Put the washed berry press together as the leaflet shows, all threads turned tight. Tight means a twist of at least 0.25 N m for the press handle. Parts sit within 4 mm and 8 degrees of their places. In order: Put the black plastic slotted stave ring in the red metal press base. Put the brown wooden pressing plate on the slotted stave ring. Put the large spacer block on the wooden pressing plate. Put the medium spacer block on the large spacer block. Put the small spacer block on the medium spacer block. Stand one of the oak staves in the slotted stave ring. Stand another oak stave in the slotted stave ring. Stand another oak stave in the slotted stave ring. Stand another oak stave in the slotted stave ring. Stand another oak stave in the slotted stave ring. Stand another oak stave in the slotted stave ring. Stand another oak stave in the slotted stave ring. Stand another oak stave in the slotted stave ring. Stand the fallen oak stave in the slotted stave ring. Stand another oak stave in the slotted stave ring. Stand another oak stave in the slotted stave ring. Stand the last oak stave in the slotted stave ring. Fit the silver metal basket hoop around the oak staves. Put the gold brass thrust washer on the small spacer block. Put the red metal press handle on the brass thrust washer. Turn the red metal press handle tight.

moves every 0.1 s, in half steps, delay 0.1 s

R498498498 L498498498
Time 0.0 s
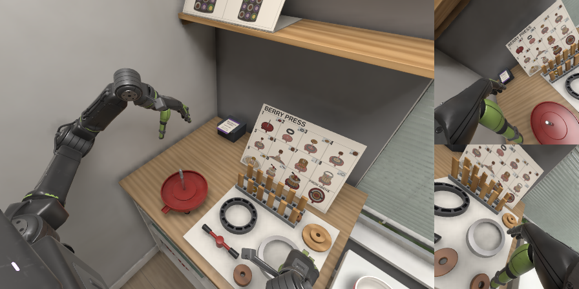C544 R550670294500600499567501574096t515488623i521606624m504606625r487607622l472604602e557637204 L465616392500600500433500425096t515512623i521394624m504394625r487393622l472396602e389615373

L510484485498500502500
L531462469495498503500e544462503
L548442453495496505500e557430499
L558430445493496507500e560410492
L558422443491496507500e560400481
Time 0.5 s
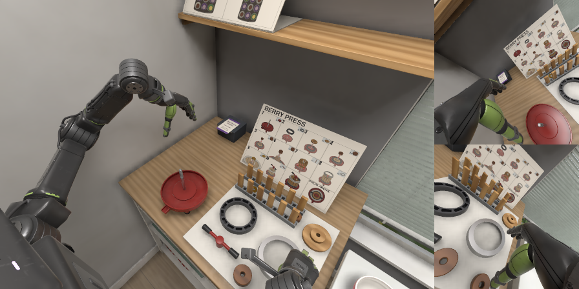C544 R549670294500600499567501574096t515488623i521606624m504606625r487607622l472604602e557637204 L471610386498600497434496425096t515512623i521394624m504394625r487393622l472396602e397608373

L556418444491496507500e558394469
L551414448493496505500e555396458
L549410449493496505500e555398448
L548410453493496505500e555402438
L546412455493498505500e557406426
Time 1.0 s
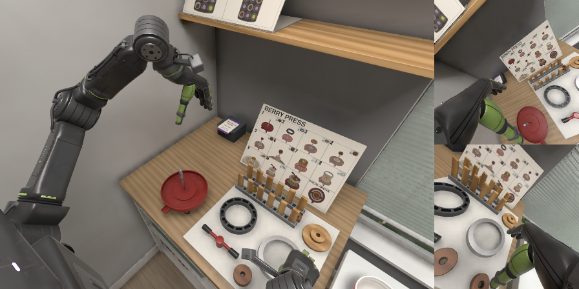C544 R550670294500600499567501574096t515488623i521606624m504606625r487607622l472604602e557637204 L486588371492599489438486423096t515512623i521394624m504394625r487393622l472396602e412580364

L541414460493498503500e561424421
L536416463496496501500e572444420
L531426469496496501500e576460421
L524438476495498503500e574468419
L515454484e562480429
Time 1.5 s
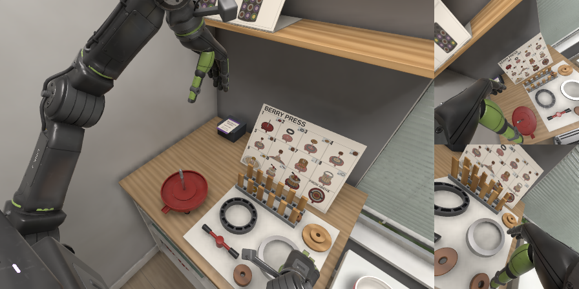C544 R550670294500600499567501574096t515488623i521606624m504606625r487607622l472604602e557637204 L498566360488598482440478423096t515512623i521394624m504394625r487393622l472396602e430561343

L503476492e533492461
L496494499
hold
hold
hold
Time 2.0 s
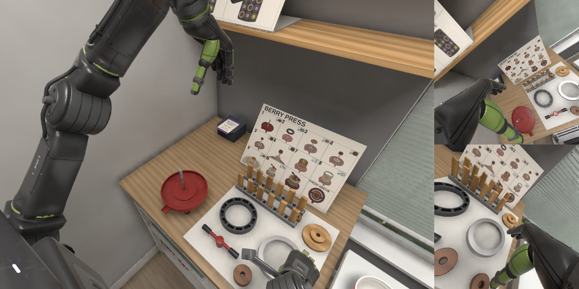C544 R550670294500600499567501574096t515488623i521606624m504606625r487607622l472604602e557637204 L500560358487597481440477423096t515512623i521394624m504394625r487393622l472396602e438558333

hold
L495498495
L492498497
hold
hold
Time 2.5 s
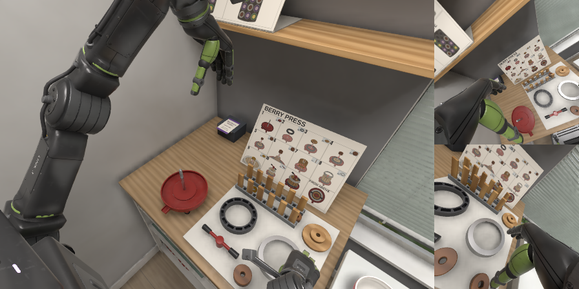C544 R550670294500600499567501574096t515488623i521606624m504606625r487607622l472604602e557637204 L500560358487597481440477423096t515512623i521394624m504394625r487393622l472396602e437558334

hold
hold
B501506502
B504519507
B507533511
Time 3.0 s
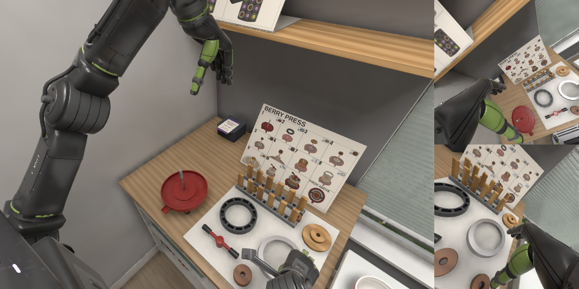C544 R549670295499600500567501574096t515488623i521606624m504606625r487607622l472604602e557637205 L500560358486597481441477423096t515512623i521394624m504394625r487393622l472396602e437558334

L483502517498498498500 B509544515
B511553518
B512558521
B511558520
B510553519
